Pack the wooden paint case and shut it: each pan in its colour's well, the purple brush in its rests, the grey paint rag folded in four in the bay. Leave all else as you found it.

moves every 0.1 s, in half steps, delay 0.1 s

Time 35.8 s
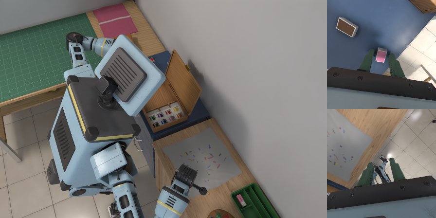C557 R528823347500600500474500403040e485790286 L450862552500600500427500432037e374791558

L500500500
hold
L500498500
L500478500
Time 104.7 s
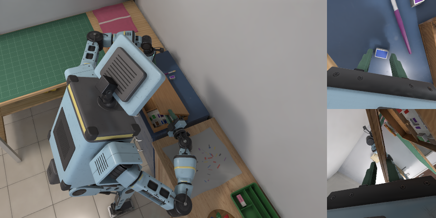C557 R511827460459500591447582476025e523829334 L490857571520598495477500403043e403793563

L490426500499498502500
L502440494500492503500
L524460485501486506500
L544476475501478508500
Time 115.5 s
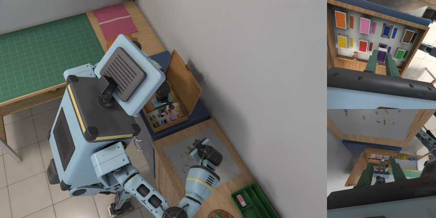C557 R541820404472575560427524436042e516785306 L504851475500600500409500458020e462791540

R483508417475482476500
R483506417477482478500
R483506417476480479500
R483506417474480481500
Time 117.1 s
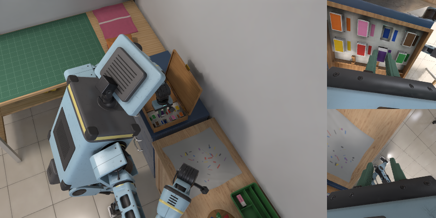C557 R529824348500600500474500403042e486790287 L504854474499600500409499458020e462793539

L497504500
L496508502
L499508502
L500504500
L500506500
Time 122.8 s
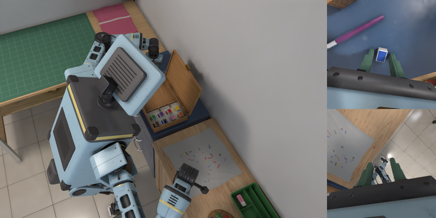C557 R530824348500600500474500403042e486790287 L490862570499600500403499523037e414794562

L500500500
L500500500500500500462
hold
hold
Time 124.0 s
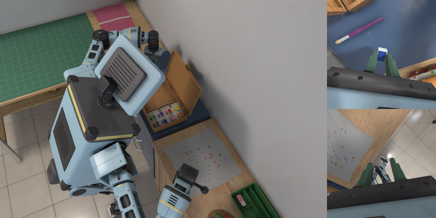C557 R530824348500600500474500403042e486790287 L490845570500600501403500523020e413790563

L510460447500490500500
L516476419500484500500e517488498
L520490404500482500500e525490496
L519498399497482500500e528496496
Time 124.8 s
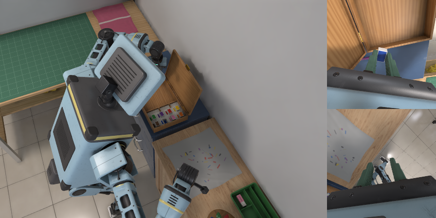C557 R530824348500600500474500403042e487790287 L497837533499600501400499501020e423786561

L519500399498482499500e556498482
L518500400498482499500e562498477
L517502398499482502500e565498474
L520498397500482500500e571494466
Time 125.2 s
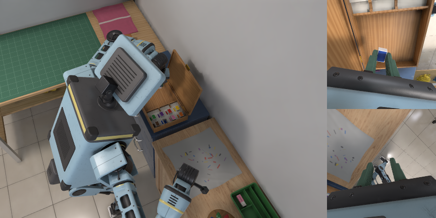C557 R529824348500600500474500403042e487790287 L500837511500600500401500487020e436786557

L519500399500482500500e573496460
L519500399498482499500e572498454
L519500399498482499500e571498449
L519500399498482499500e569498445
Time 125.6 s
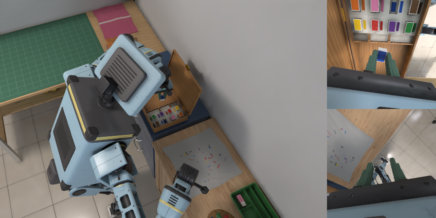C557 R530824348500600500474500403042e487790287 L504837488500600501404500473020e452785548

L518504403498482499500e565498441
L516510409498484499500e559498439
L513524430499488502500
L509538454499492502500
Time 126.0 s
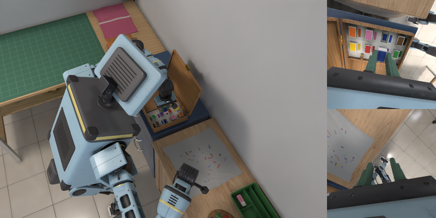C557 R530824348500600500474500403042e486789287 L508839467500600500408500461020e467784535

L504548478498494499500
L500554493
L500552500
L499546502
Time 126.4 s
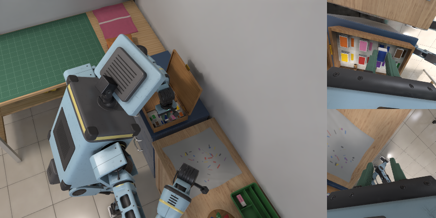C557 R529824348500600500474500403042e486789287 L509849463499600500409499458020e470790530

L499526502
hold
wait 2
L502502501500502500500
L502506501
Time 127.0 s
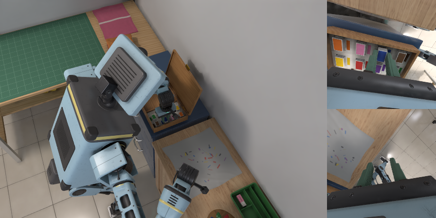C557 R530824348500600500474500403042e486789287 L509854463500600500409499458020e470794530

L500506500
L500504500
L500506500
L500510500
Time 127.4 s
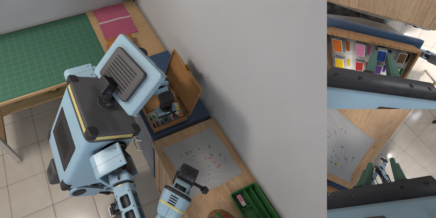C557 R530824348500600500474500403042e486789287 L509855463500600500409500458020e470794530

L498512499
L500510500
L500506500
hold
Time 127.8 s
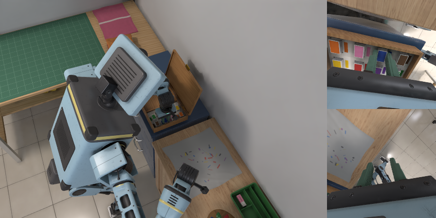C557 R529824348500600500474500403042e486789287 L509857463499600500409499458020e470795530

L500504500
hold
L500500500
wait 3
L500500500500500500510
L500500500500500500508
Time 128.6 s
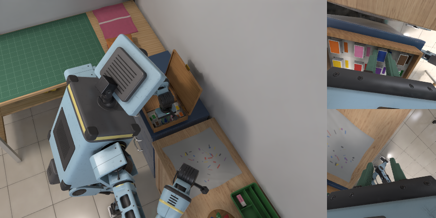C557 R530824348500600500474500403042e486789287 L509857463500600500409499458023e470795530

hold
hold
L502496501
L500480503
L498462509500496500500
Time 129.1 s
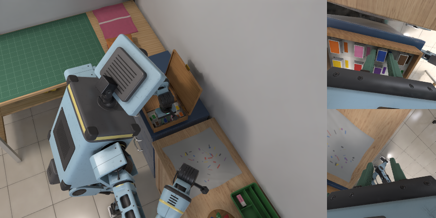C557 R530824348500600500474500403042e486789287 L509857463500600500409499458028e470795530

L494462528500486500500
L491470548500476500500
L490484563500468500500
L489496572500464500500
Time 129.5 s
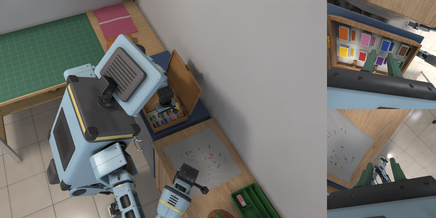C557 R530824348500600500474500403042e486789287 L508849469500600500414500449028e466791535

L486500575500464500500e451494545
L486500575500464500500e451492541
L486500575500462500500
L486500575502462501500
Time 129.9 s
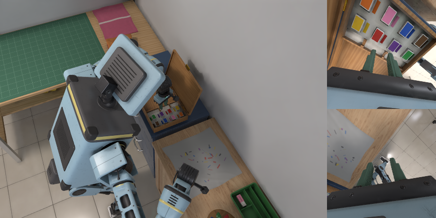C557 R530824348500600500474500403042e486789287 L505849485500600500431500428028e456790545

L489500574502464501500
L487500573500464500500
L486500575500462500500
L486500575500462500500e449494524
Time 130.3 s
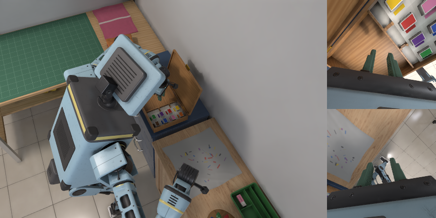C557 R530824348500600500474500403042e486790287 L502849502500600500454500411028e444791553

L487500573500464500500e452492521
L487500573500464500500
L486502575500462500500
L488500576500462500500
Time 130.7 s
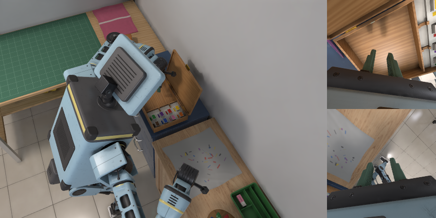C557 R530824348500600500474500403042e486789287 L500849518500600499482499402028e433790558

L487500573502464501500
L487500573502464501500
L487500573500464500500
L486500575500464500500e467494507
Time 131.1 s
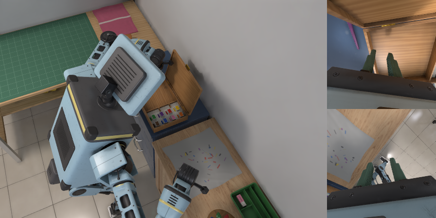C557 R530824348500600500474500403042e486789287 L497849535500600500510500401028e424791561

L488502569500466500500e474492505
L491502561501468498500
L500510540501476498500
L504518521500486500500
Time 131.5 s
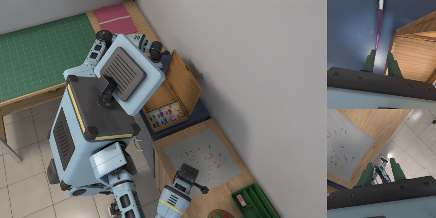C557 R530824348500600500474500403042e486789287 L495849550500600499536499407028e418790562

L508528506
L506536499
L501526498
hold
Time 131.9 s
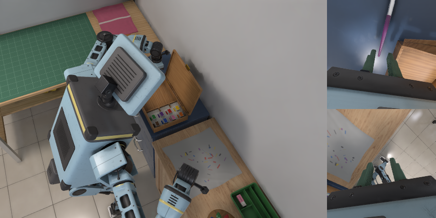C557 R530824348500600500474500403042e486789287 L496855553500600499542499409028e419792562

hold
L502516501500500500497
L504532505
L502534504
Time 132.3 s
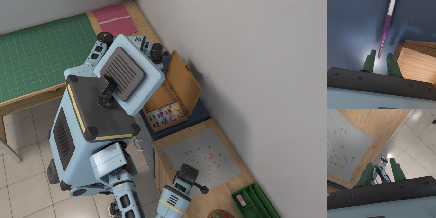C557 R529824348500600500474500403042e486789287 L496857553500600499542499409028e419793562

L500528503
L499518502
hold
hold
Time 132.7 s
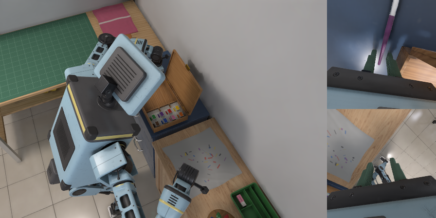C557 R530824348500600500474500403042e486789287 L496863553500600499542499409025e420796561

hold
L500500500500500500474
hold
hold
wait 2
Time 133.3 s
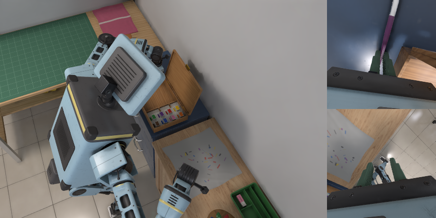C557 R530824348500600500474500403042e486789287 L496863553500600499542499409008e420796561

hold
L500486500
L499462502
L492446504
L482440504e481472506
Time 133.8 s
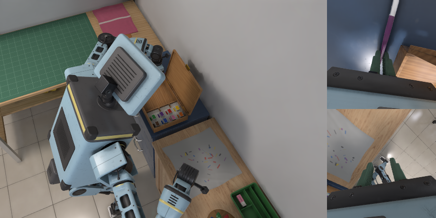C557 R530824348500600500474500403042e486789287 L496860553500600499542499409007e419794562

L462448501
L432464494
L410480487
L402492481
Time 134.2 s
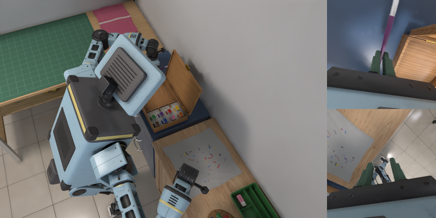C557 R530824348500600500474500403042e486790287 L487849553500600500542499409007e410790563

L415500466
L439502444
L471502423
L503500407e532496504
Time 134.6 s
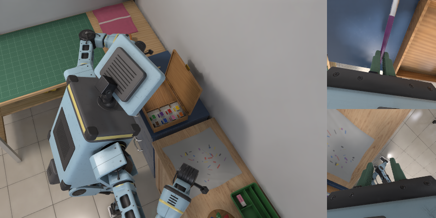C557 R529824348500600500474500403042e486790287 L469848546501600500542499409007e393790562

L525500401
L538500403
L545502404
L550500405
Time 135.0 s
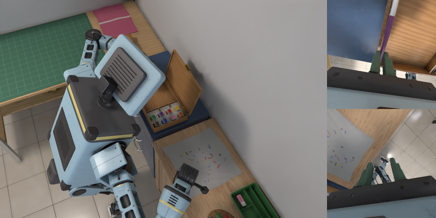C557 R530824348500600500474500403042e487790287 L473848525500600500542500409007e405790563

L551500406e609496482
L552500409
L552500409
L550500407
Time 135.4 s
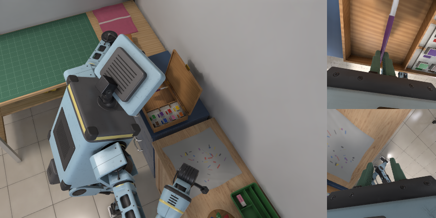C557 R530824348500600500474500403042e486789287 L483848504499600500542500409007e429790559

L548504413
L541510423
L529520445e554508465
L516528472
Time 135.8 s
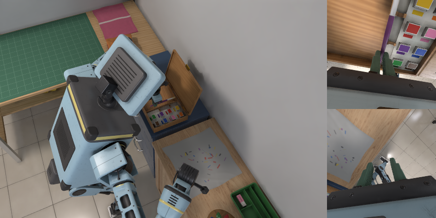C557 R530824348500600500474500403042e486789287 L494849485499600500542500409007e450792549

L507524490
L502512497
hold
hold
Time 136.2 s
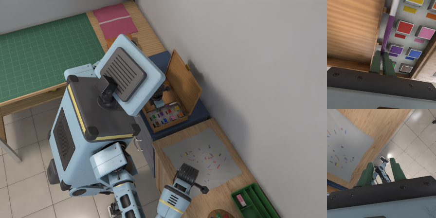C557 R530824348500600500474500403042e486789287 L496854481500600500542500409007e454794546

hold
L499502502500498500500
L496506505500496500500
L496510505500496500500
L499508502
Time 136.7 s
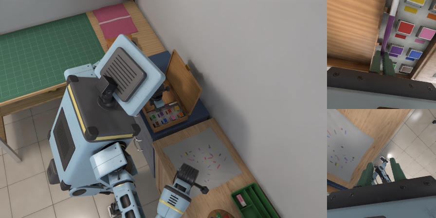C557 R530824348500600500474500403042e486789287 L496854481500600500543500410007e454794546

L500506500
L500508500
L500510500
L500510500
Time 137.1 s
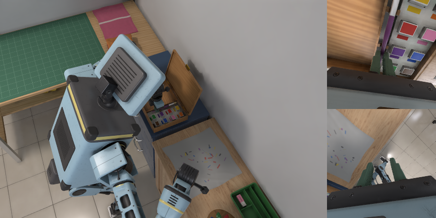C557 R530824348500600500474500403042e486789287 L495856481500600500544500410007e454795547

L500512500
L500512500
L500500500
hold
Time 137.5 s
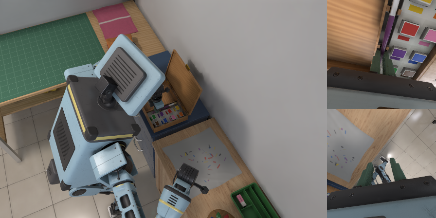C557 R529824348500600500474500403042e486789287 L495858481500600500544500410007e454796547

hold
hold
hold
hold
R502502517500508500490 L501500498500500500510
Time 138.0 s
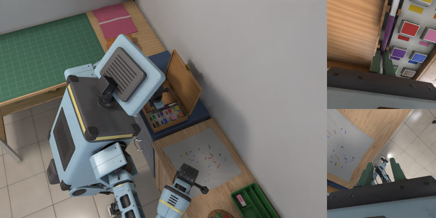C557 R529824348500600500474500403042e486789287 L495857481500600500544500410007e454796547

R505506534500516500500 L501500498500500500505
R508510549500522500500
R510512563500528500500 L502496501
R510512570500532500500 L500476500
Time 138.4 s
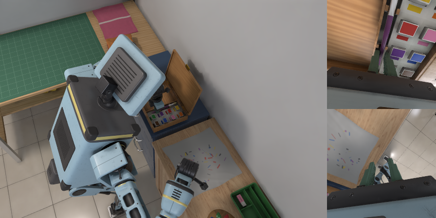C557 R531825356500600500461500408032e492788290 L496857481500600500544500410012e454797546

R510514570502534501500 L500454500
R510514570502534501500 L501444498500508500500
R511512571501532498500 L504448495500516500500
R511512571501532498500 L506462495500524500500
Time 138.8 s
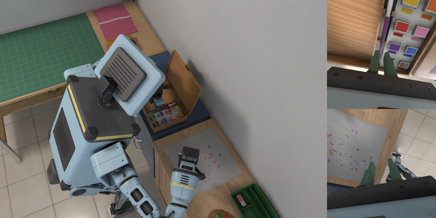C557 R533828372500600499439499421032e507785298 L496848481500600500540500408012e454792547

R511514571502534501500e557488553 L509476494500532500500
R511514571500534500500e555486554 L509482492500536500500
R511512571501532498500 L509486492500538500500
R509512567501530498500 L509488492500536500500
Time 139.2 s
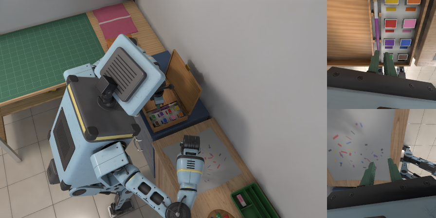C557 R536832388500600499421499439032e520783311 L498842479500600500516500401012e456789545

R509510562502530501500 L509488492500536500500
R507510548502524501500 L509488492500538500500e509488492
R505506534500516500500 L510488493501538498500e509486492
R502502517501508498500 L509488492501538498500
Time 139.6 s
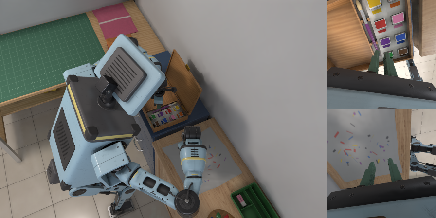C557 R537834400499600500410499456032e529782322 L500839477500600500487500401012e458787544

L509488492500536500500
R500500500 L510486490500536500500
L509488492500536500500
R500500500 L508488493500536500500
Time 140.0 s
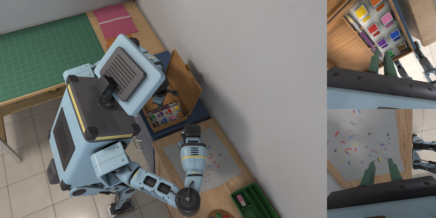C557 R538834401500600500409500458032e530782324 L502837475500600500460500408012e460786542

L508488493500534500500
L508492493500528500500
L506494495500520500500
L504496498500510500500
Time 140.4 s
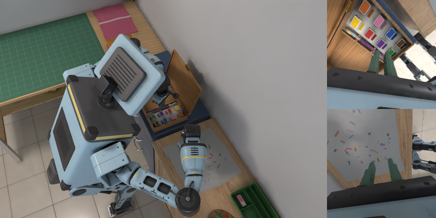C557 R538834401500600500409500458032e530782324 L503834474500600499439500421012e462785540

hold
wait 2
B500498500
B499493500
B498488500
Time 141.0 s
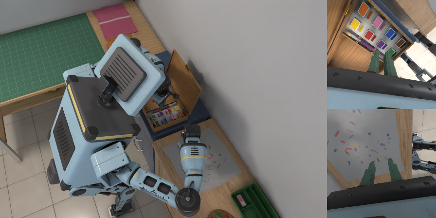C557 R538834401500600500409500458032e530782324 L504834474500600499437500422012e462785539

B497484499
L500500497 B496480499
B495476500
B495472500
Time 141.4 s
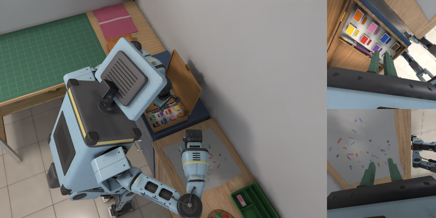C557 R539834394500600500409500458032e531782317 L506834467500600499437500422012e464785533

B495469499
B494467499
B494466499
B494465499
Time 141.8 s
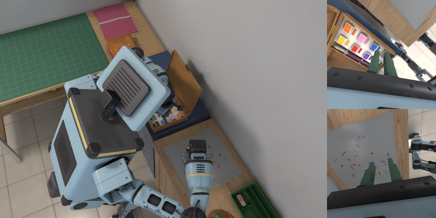C557 R543834381500600500409500458032e535782304 L509834453500600499437499422012e468785519

B494464499
B493464499
L500500500 B493465499
B494466499
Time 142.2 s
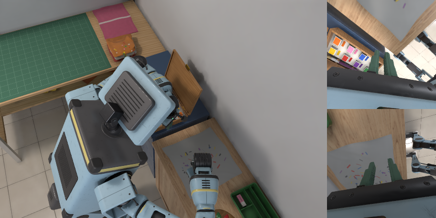C557 R547834364500600500409500458032e539782288 L514834437500600499437500423012e472785503

B495467499
B495470499
B495474500
B496477500
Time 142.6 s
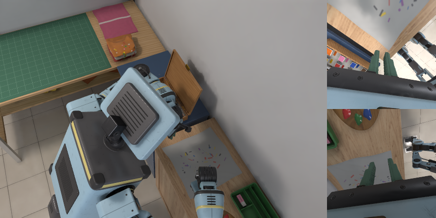C557 R551834350500600500409500458032e542782273 L518834423500600499436500423012e476785489

B497481500
B497485499
B498490499
B499495500
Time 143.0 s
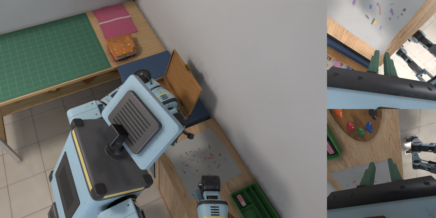C557 R553834341500600500409500458032e544782264 L520834414500600499436500423012e479785480

hold
hold
hold
hold
